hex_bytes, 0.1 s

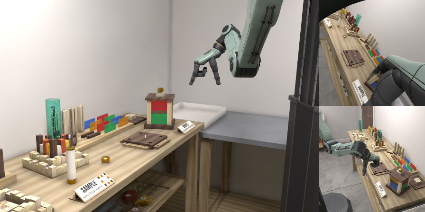R 218 235 1622, 0 100 0, -100 0 -7, 81, tips 20 -13 147, 20 121 150, 8 53 90, -13 48 80. Base. Camera 467, 0 21 98, 100 -1 0

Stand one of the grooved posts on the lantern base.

7518268068008008004BF800800800800800800800800800800800800800800800
